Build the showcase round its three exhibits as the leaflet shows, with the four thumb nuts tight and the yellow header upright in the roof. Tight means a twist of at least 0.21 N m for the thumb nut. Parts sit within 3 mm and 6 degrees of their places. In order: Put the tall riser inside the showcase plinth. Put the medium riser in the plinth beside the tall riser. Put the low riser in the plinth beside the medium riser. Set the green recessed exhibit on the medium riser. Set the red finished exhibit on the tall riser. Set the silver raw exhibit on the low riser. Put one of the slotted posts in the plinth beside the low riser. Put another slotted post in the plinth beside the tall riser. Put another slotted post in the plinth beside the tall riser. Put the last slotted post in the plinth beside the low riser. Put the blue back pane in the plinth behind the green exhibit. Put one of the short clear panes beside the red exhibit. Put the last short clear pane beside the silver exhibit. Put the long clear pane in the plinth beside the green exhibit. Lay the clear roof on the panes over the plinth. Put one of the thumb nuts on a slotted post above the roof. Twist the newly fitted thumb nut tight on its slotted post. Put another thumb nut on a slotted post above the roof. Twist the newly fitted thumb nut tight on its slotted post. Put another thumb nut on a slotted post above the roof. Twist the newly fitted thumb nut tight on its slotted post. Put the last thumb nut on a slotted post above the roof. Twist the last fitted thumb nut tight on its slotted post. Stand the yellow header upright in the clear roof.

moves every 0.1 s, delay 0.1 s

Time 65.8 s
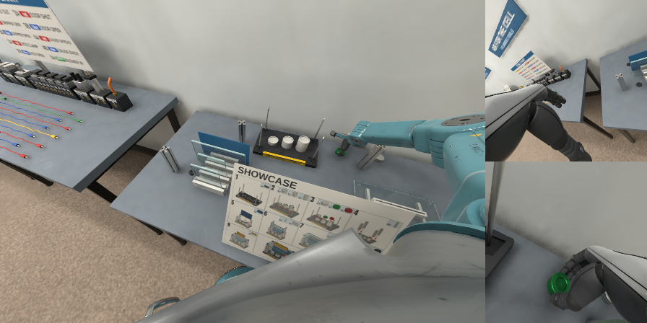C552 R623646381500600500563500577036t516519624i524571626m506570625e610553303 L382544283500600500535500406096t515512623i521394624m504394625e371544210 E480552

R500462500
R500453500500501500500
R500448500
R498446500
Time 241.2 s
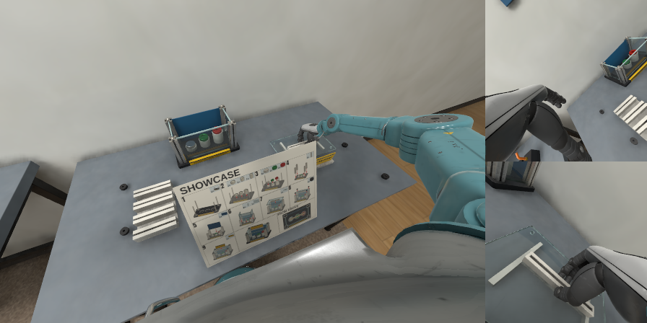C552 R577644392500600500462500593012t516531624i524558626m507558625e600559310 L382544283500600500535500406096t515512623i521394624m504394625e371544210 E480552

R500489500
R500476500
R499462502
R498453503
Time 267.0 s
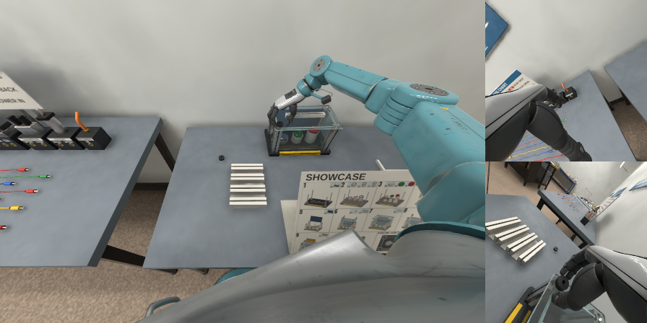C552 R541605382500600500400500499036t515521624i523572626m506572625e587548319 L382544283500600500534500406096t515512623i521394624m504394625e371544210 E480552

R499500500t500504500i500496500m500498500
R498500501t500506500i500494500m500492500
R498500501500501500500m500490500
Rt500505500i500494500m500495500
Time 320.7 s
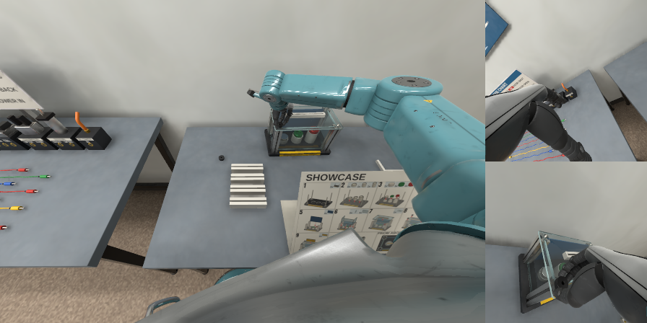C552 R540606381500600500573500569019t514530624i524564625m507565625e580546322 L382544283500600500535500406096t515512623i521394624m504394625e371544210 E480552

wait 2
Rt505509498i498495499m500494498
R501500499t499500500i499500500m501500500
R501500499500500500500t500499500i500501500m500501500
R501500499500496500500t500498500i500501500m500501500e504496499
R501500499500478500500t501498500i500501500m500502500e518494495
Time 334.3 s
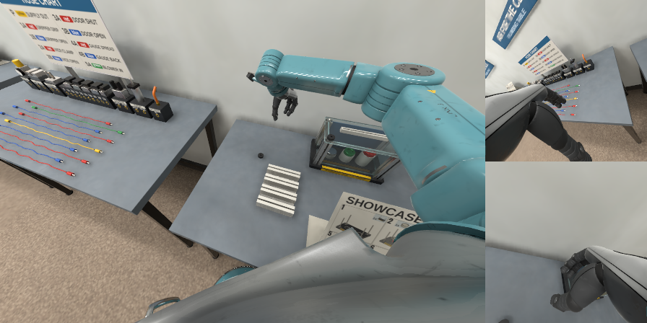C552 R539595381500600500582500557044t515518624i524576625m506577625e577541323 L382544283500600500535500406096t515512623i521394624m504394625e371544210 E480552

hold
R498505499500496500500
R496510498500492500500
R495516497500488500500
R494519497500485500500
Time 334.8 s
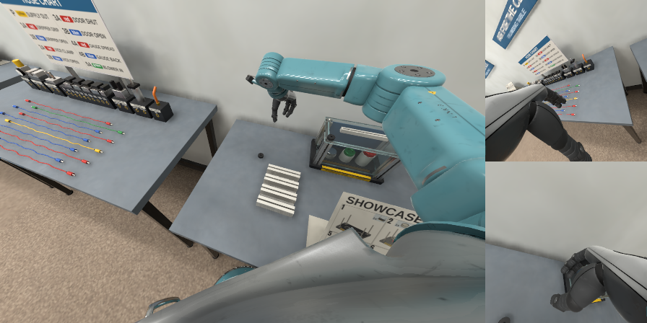C552 R539597381500600500579500561044t515518624i524576625m506577625e578542323 L382544283500600500534500406096t515512623i521394624m504394625e371544210 E480552

R492522496500483500500
R491524496500482500500
R492524496500482500500
R492524496500482500500
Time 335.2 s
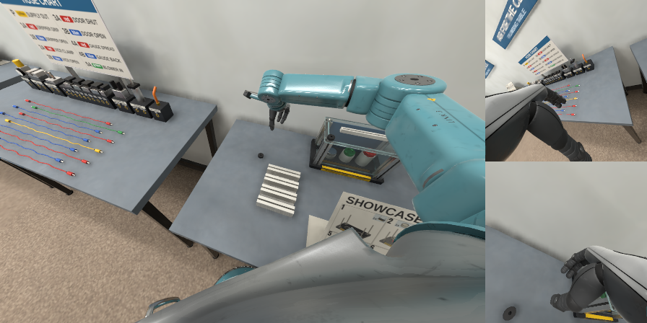C552 R535606379500600500563500578044t515518624i524576625m506577625e581546322 L382544283500600500534500406096t515512623i521394624m504394625e371544210 E480552

R492524496500482500500
R492524496500482501500e508506496
R491524495500482501500e506505497
R491524495500482500500
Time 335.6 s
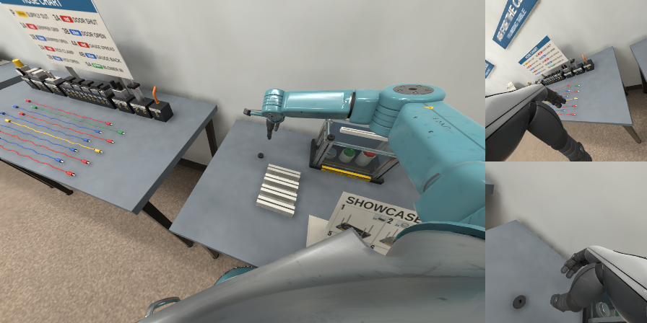C552 R532616378500600500540500592044t515518624i524576625m506577625e584549320 L382544283500600500534500406096t515512623i521394624m504394625e371544210 E480552

R492524496500482500500
R492523496500482501500
R492524496500481501500
R492524496500482500500
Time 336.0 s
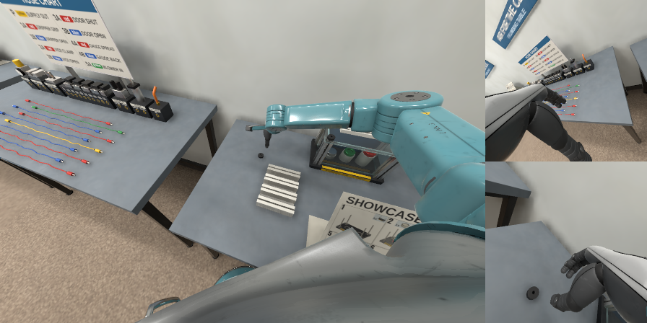C552 R528626376500600500515500599044t515518624i524576625m506577625e586552319 L382544283500600500535500406096t515512623i521394624m504394625e371544210 E480552

R493522497501483500500
R493520496500485500500
R495515497500488500500
R496511498500491501500
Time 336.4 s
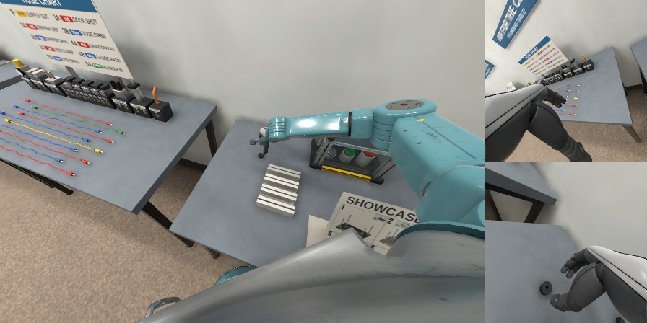C552 R525635374500600500490500599044t515518624i524576625m506577625e586556318 L382544283500600500535500406096t515512623i521394624m504394625e371544210 E480552

R498506499
hold
R499500500500500500500
hold
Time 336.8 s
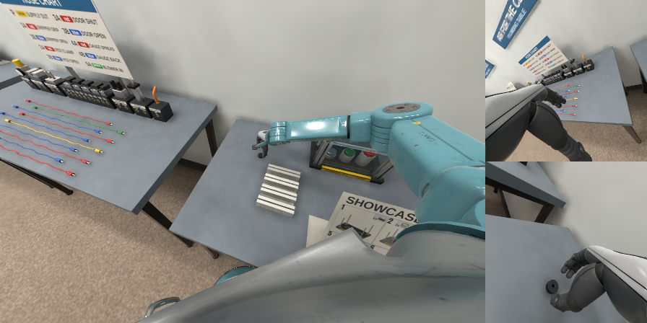C552 R524639374500600500482500598044t515518624i524576625m506577625e586558318 L382544283500600500534500406096t515512623i521394624m504394625e371544210 E480552

hold
hold
R499510501e495502501
R499520502e491507501
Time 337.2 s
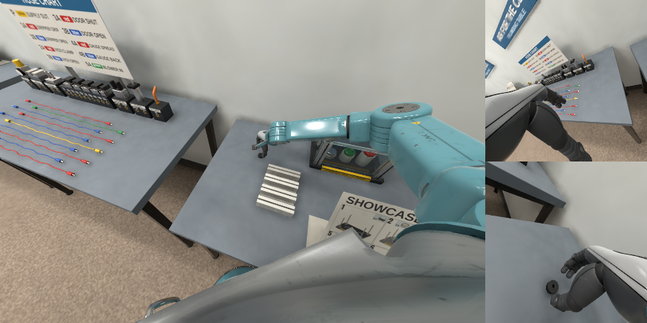C552 R524639374500600500482500598044t515518624i524576625m506577625e586558318 L382544283500600500534500406096t515512623i521394624m504394625e371544210 E480552

R499522502
R499518501
R499510500
hold
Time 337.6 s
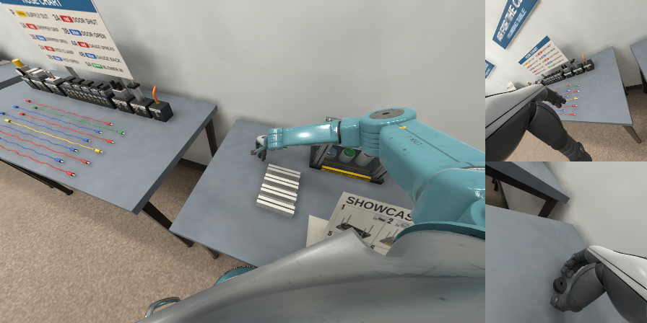C552 R523647374500600500482500598044t515518624i524576625m506577625e582561318 L382544283500600500535500406096t515512623i521394624m504394625e371544210 E480552

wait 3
Rt500505500i500496500m500495500
hold
Ri500496500m500495500
Rt500504500i500496500m500495500
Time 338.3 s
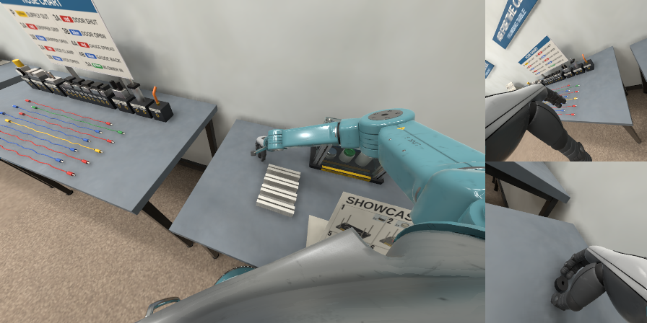C552 R524647374500600500482500598037t515521624i524573625m506573625e582562318 L382544283500600500535500406096t515512623i521394624m504394625e371544210 E480552

Rt500504500m500495500
Rt500504500i500497500m500495500
Rt500505500i500497500m500495500
Rt500505500i500497500m500495500
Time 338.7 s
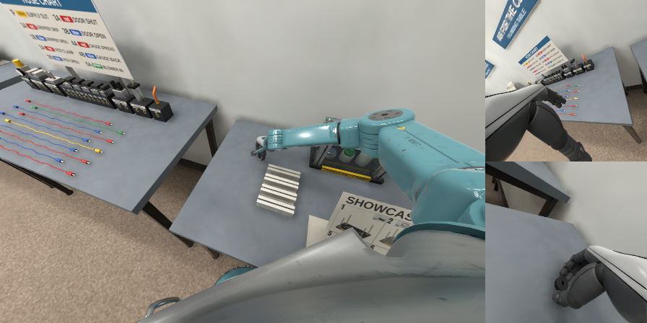C552 R524647374500600500482500598028t515525624i524569625m506567625e582562318 L382544283500600500535500406096t515512623i521394624m504394625e371544210 E480552

Rt500505500i500497501m500495500
Rt500499500i500497501m500501500
R500501500i500496500
Ri500494499m500501499
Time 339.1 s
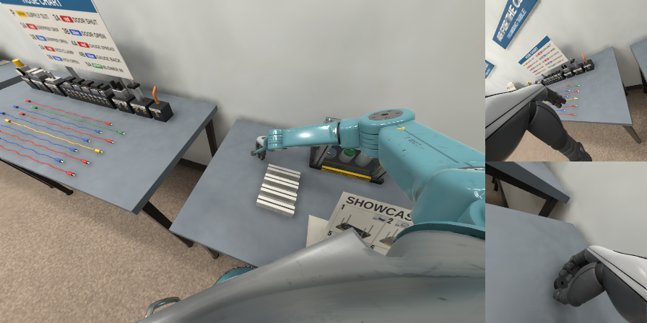C552 R524647374500600500482500598023t515527625i524566626m506565626e582562318 L382544283500600500535500406096t515512623i521394624m504394625e371544210 E480552

Rt500503499i500498499m500499499
Rt501511498i499497499m500495499
Rt502516496i499496499m500494498
Ri499494498m500494498
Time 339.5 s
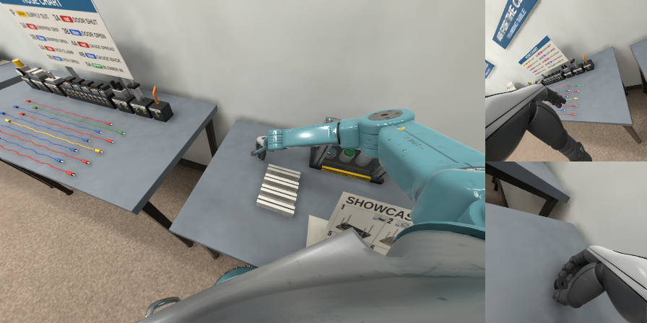C552 R524648374500600500482500598022t515527624i524564625m506565625e582562318 L382544283500600500535500406096t515512623i521394624m504394625e371544210 E480552

Rt501516495i499491497m499493497
Rt501518495i499490497m499491497
hold
hold
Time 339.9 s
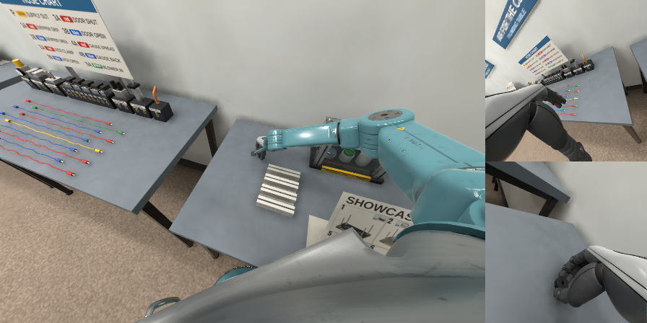C552 R524648374500600500482500598020t515529624i524564625m506564625e582562318 L382544283500600500535500406096t515512623i521394624m504394625e371544210 E480552

hold
R501488500
R504476501
R513468504500498500500
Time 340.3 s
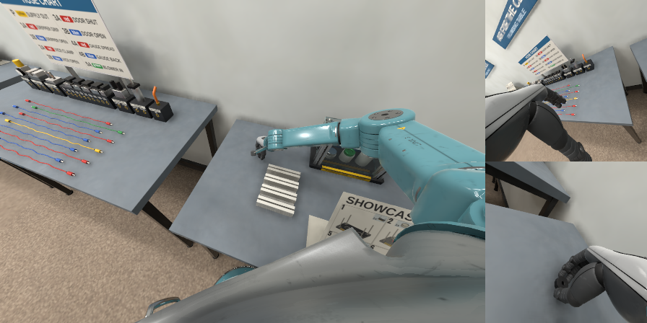C552 R524646374500600500482500598019t515529624i524563625m506564625e583561318 L382544283500600500535500406096t515512623i521394624m504394625e371544210 E480552

R522468506500495500500
R533470509500493500500t502519494m500491496e530475492
R542473511500491500500t502518494e531475489
R546473512500490500500t502519494i498490497
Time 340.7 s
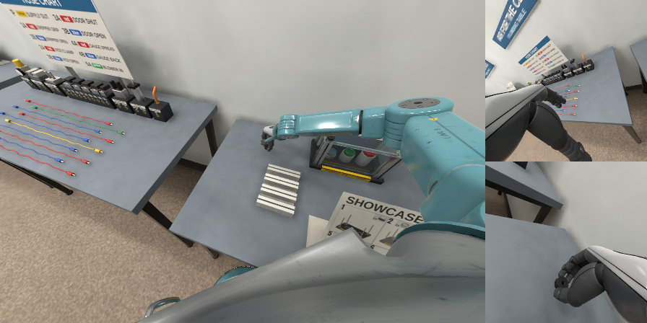C552 R532633377500600500476500597019t515529624i524563625m506564625e593552316 L382544283500600500534500406096t515512623i521394624m504394625e371544210 E480552

R547473512500490500500
R548473513499490500500t502522493i498489497m500490496
R548472513499490500500t502524491i498488496m500489495
R548472513500490500500t502525491i498487496m499488495
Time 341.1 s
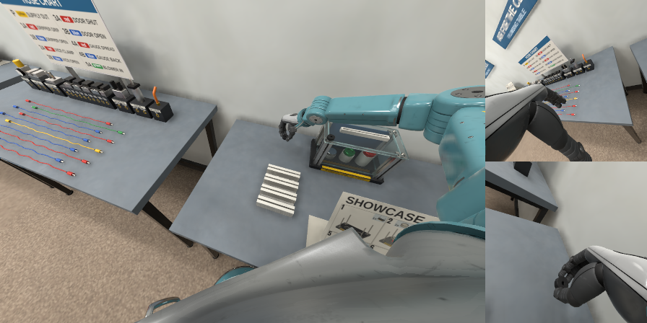C552 R552622382500600500462500593019t515529624i524563625m506564625e605544310 L382544283500600500535500406096t515512623i521394624m504394625e371544210 E480552

R547473512500490500500m499488495
R547473513500490500500
R547473513500490499500
R548473513500490499500
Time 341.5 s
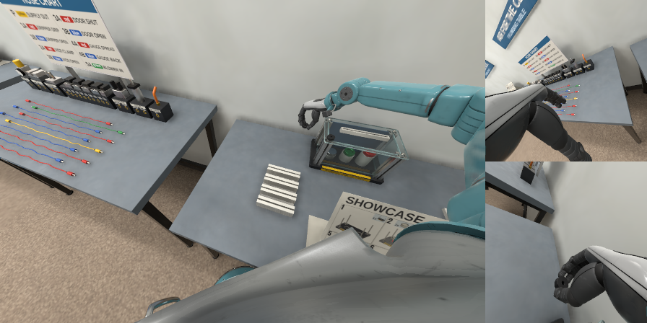C552 R572610388499600500450500587019t515530624i524563625m506564625e612541304 L382544283500600500535500406096t515512623i521394624m504394625e371544210 E480552

R546474512500490500500
R540481510500490500500
R531490508500492499500
R521504506500495499500
